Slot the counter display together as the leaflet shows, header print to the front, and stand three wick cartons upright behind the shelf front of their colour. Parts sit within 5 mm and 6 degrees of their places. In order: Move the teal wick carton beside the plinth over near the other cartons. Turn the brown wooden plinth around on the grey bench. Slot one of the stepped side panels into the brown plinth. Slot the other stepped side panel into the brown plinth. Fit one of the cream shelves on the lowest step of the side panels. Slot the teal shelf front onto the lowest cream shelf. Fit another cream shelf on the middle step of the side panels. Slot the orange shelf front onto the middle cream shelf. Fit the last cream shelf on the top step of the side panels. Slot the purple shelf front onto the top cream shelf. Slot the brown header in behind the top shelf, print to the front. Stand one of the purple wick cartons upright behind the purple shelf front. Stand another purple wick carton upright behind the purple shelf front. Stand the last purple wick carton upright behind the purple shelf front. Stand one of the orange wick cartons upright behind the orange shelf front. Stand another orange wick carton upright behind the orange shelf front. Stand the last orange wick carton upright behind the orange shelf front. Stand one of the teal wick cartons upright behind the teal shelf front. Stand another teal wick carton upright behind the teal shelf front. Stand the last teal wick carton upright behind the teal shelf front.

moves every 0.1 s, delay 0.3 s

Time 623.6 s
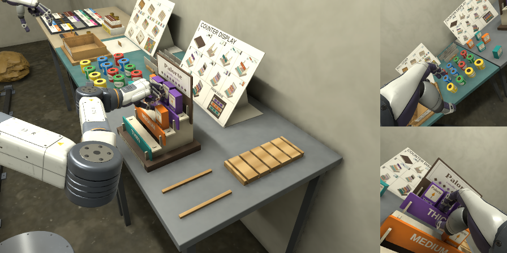C536 R473628456556575536563434541027t515525624i523567625m506568625r490540566l478539560e455601349 L345599558517598506408518464076t515499625i524408625m506408625r490460566l479461559e243583520

R496492498
hold
hold
hold
R496501505499500501500
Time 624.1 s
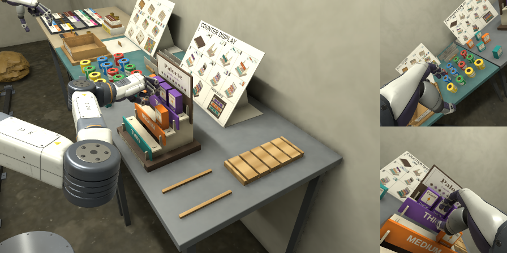C536 R469622454555575536563434541027t515525624i523567625m506568625r490540566l478539560e455600347 L345599558517598506408518464076t515499625i524408625m506408625r490460566l479461559e243583520

R491501512499501503500
R481503524498502505500
R473505534497503506500t500496500i500505500m500504500e510510556
R467507542496503507500e507511569
R468508546495504508500t500497500e501512573
R471512549495504508500e495511572
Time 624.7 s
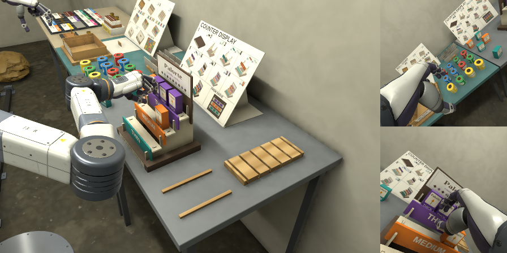C536 R466623458553578534566437541027t515525624i523567625m506568625r490540566l478539560e457602355 L345599558516598506408518464076t515499625i524408625m506408625r490460566l479461559e243583520

R478515552496504507500
R490518554496504507500
R501521555496504508500
R508522554496504508500e483505545
R510522552497503508500e482502542
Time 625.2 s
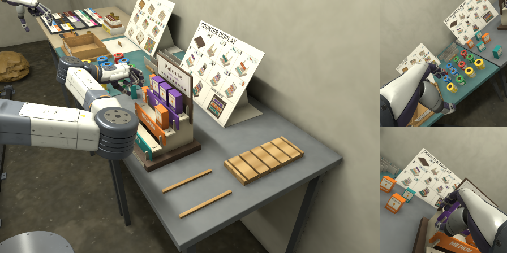C536 R452627478545585526575448541035t515522624i523572625m506572625r490540566l478539560e457607389 L345599558516598506408518464076t515499625i524408625m506408625r490460566l479461559e243583520

R511520550497503508500
R510518546497503507500
R508514534498502505500
R505509522499501503500
R504504510
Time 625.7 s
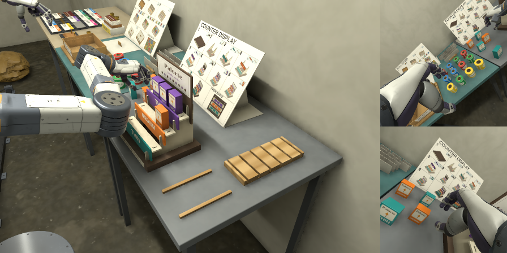C536 R453639508533593515585464539035t515522624i523572625m506572625r490540566l478539560e447610413 L345599558516598506408518464076t515499625i524408625m506408625r490460566l479461559e243583520

hold
hold
hold
hold
R500504501
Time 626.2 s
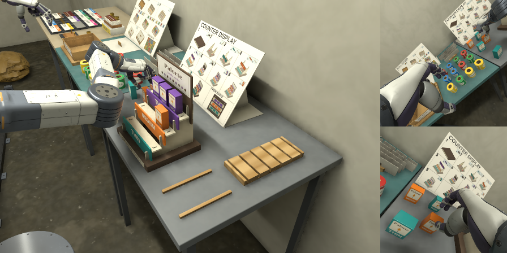C536 R455644518528595512587469538035t515522624i523572625m506572625r490540566l478539560e442610422 L345599558516598506408518464076t515499625i524408625m506408625r490460566l479461559e243583520

R501508502
R501515502
R501518502
R500517501
R500512500t500506500i500497500m500495500
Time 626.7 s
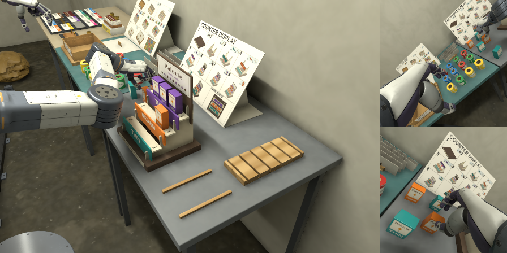C536 R455646518529595512587469538035t515522624i523572625m506572625r490540566l478539560e441611422 L345599558517598506408518464076t515499625i524408625m506408625r490460566l479461559e243583520

R501506499e501500499
R501502498i500497500m500495500
Rt500505500i500497500m500495500
Rt500504500i500497500m500495500
Rt500499500i500497501m500499500
